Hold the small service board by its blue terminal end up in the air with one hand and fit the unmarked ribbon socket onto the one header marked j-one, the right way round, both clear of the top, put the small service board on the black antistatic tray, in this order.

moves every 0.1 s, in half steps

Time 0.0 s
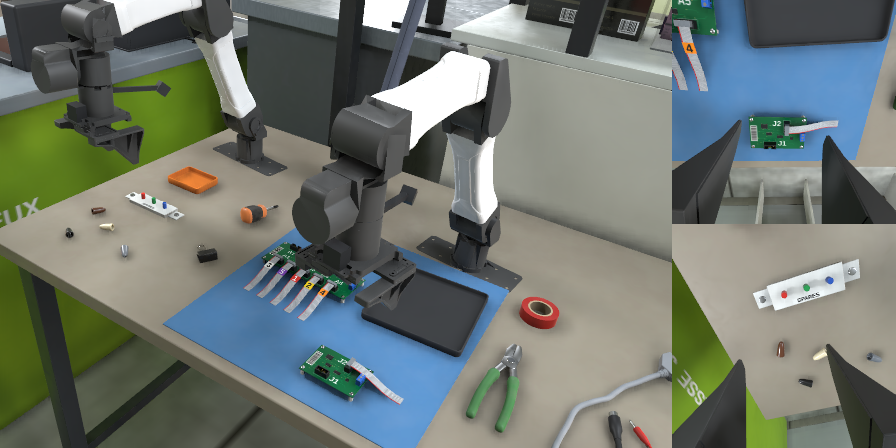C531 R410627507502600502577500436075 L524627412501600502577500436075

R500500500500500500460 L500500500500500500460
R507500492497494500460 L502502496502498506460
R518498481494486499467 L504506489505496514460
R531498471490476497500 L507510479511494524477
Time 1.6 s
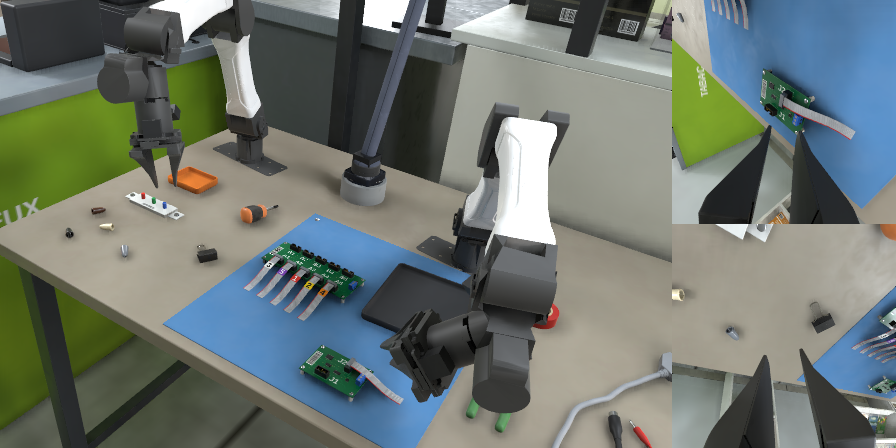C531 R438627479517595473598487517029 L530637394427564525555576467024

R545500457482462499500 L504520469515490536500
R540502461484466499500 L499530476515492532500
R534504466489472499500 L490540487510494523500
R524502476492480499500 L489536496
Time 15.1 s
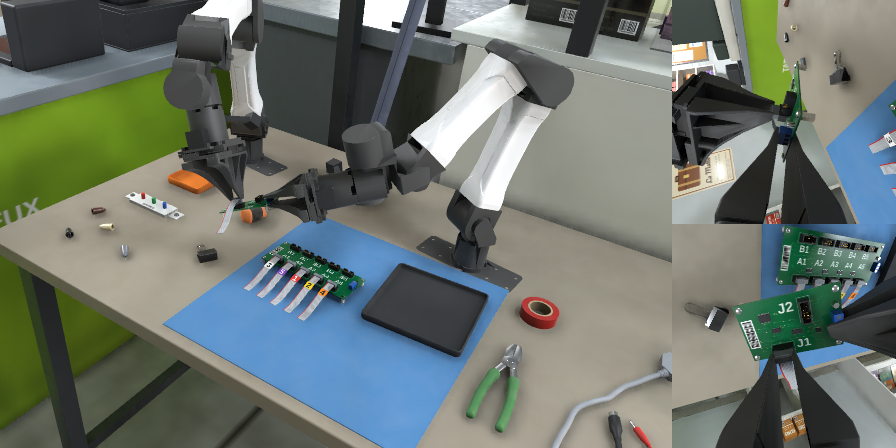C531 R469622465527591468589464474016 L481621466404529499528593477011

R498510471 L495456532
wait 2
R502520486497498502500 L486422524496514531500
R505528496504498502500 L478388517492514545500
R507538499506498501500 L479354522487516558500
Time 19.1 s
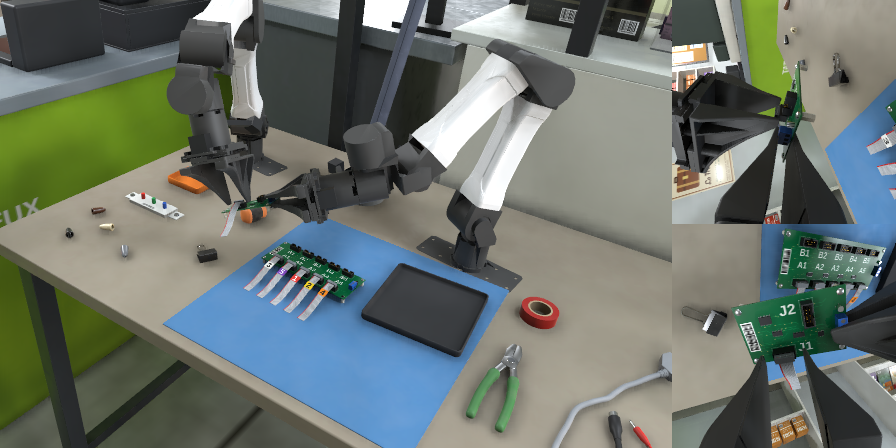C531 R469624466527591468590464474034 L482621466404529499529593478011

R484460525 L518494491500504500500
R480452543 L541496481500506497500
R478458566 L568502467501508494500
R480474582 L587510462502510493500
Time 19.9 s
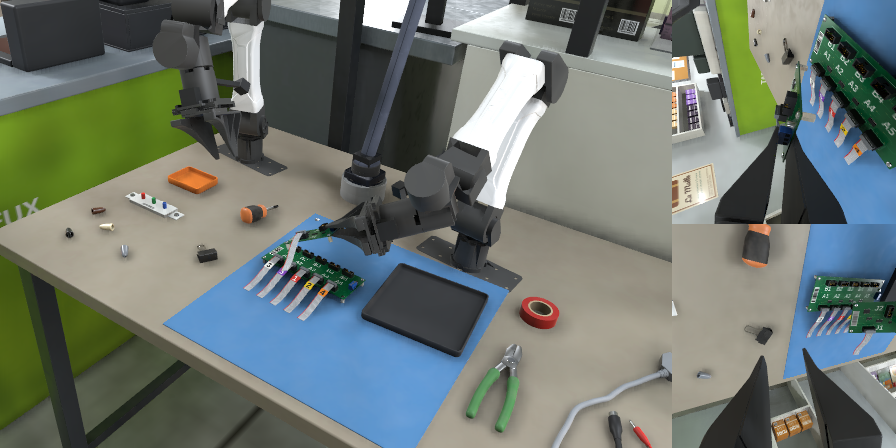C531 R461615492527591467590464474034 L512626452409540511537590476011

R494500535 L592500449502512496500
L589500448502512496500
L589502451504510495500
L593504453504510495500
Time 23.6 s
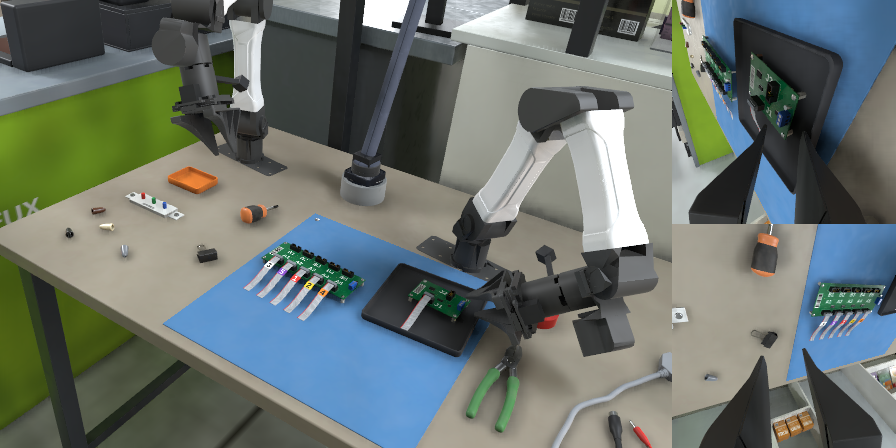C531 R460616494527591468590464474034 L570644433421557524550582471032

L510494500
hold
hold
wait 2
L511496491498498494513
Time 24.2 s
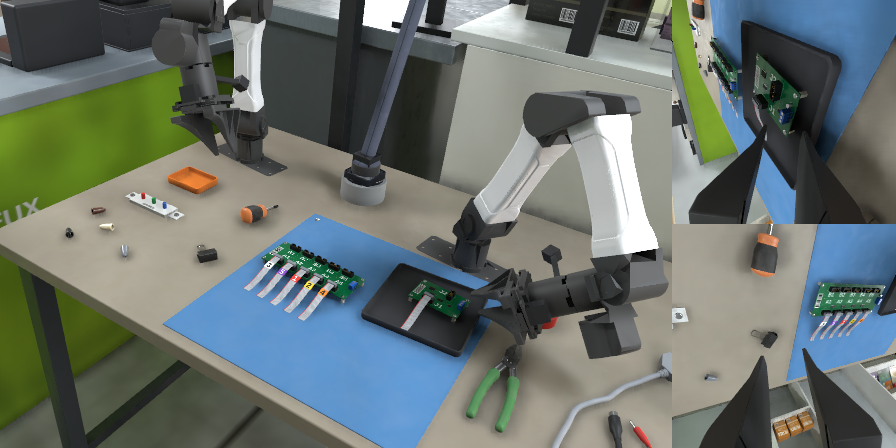C531 R460616494527591468590464474034 L571643433420555525549583473032

L524492482493494488500
L536488472488490481500
L544486466488490479500
L543488467488490479500
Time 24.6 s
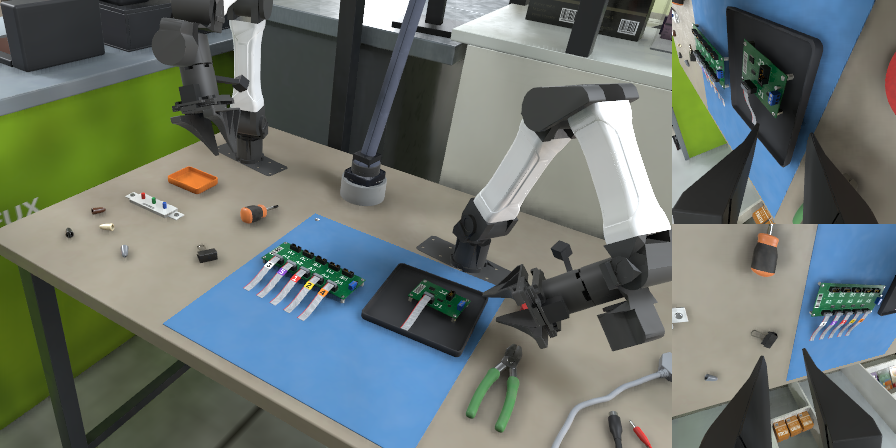C531 R460616494527591468590464474034 L577642428426564518559576471045

L533490474489492483500
L519492485
hold
L503498498499498498500
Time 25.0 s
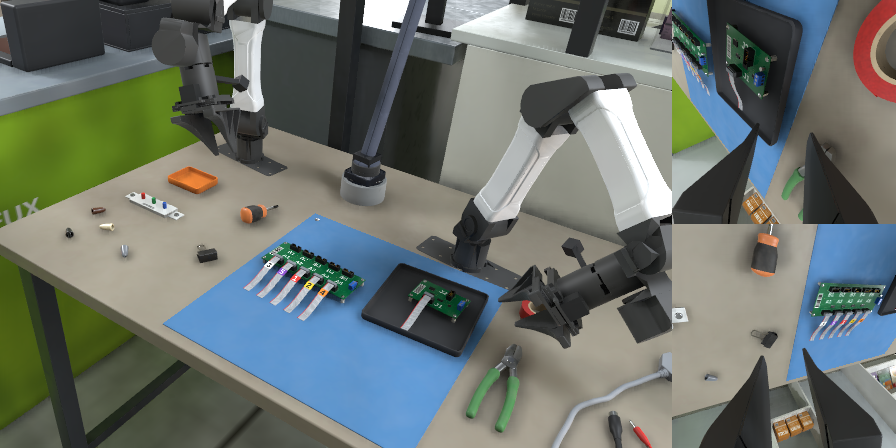C531 R460616494527591468590464474034 L581640424430570512565570470045

hold
hold
hold
hold
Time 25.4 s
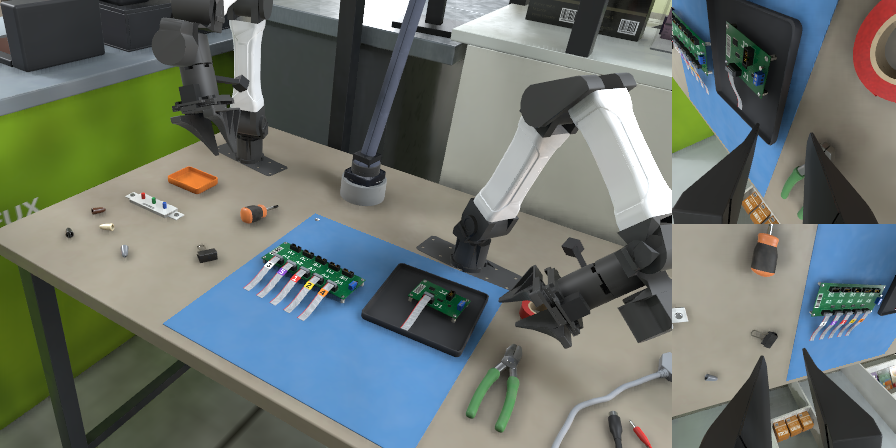C531 R460616494527591468590464474034 L581640424430570512565570470045

hold
hold
hold
hold
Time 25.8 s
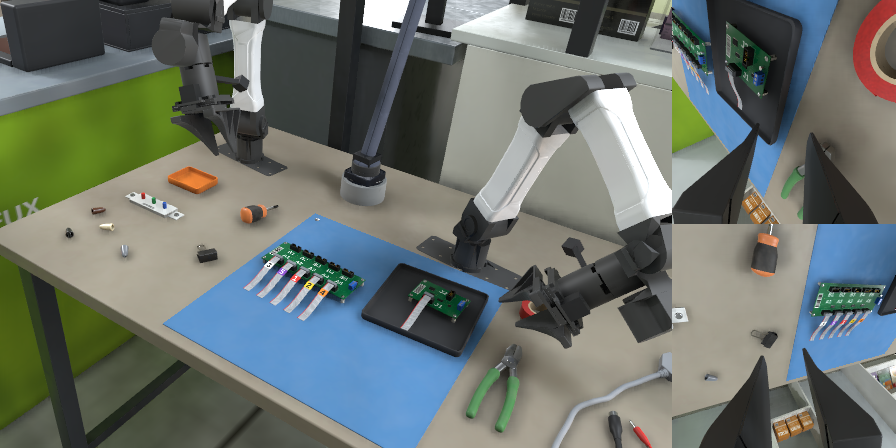C531 R460616494527591468590464474034 L581640424430570512565570470045

done
